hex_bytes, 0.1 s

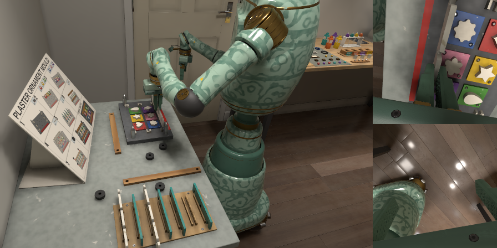R 39 688 1489, 0 100 0, 13 0 99, 110. L -69 609 972, 1 100 0, -95 1 -30, 5. Base. Camera 679, 5 58 82, 100 -8 0

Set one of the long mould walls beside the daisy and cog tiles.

80080080080080080000080C80B812800800800FFF800800800
